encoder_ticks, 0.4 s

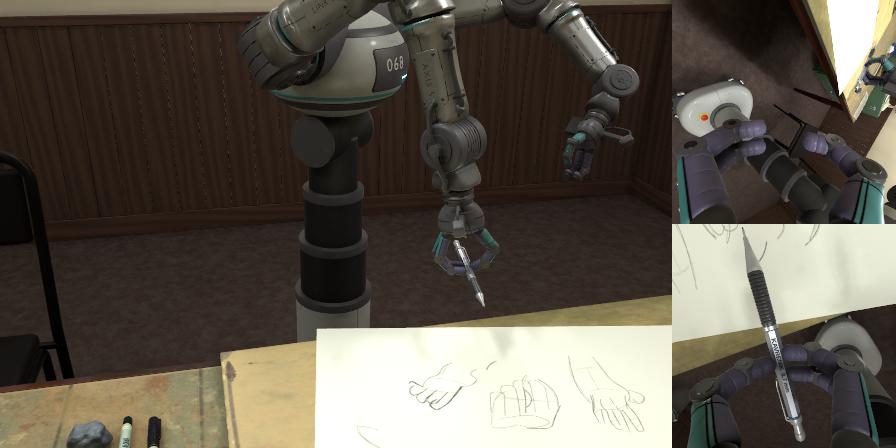R joints 127 6 -4 108 3 -8 144, 353 -223 93, 19 -1 -98, -88 -44 -16, 6, tips 0 -11 84, 8 4 86, -8 7 83. L joints 110 20 21 69 17 -61 61, 390 112 140, -17 -69 -71, -12 -70 71, 24, tips 0 18 84, 8 -17 85, -8 -17 85. Torso joints 307. Camera 602 -916 484, -50 76 -41, 84 55 0
3498,2115,2003,3281,2082,1956,3686,6,0,-11,84,8,4,86,-8,7,83,3301,2280,2284,2836,2240,1349,2743,24,0,18,84,8,-17,85,-8,-17,85,307

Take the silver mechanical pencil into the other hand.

3515,2095,2170,3359,2084,2085,3635,0,0,-5,80,8,-3,82,-8,5,82,3329,2264,2290,2875,2249,1375,2761,24,0,19,84,8,-17,85,-8,-17,85,307
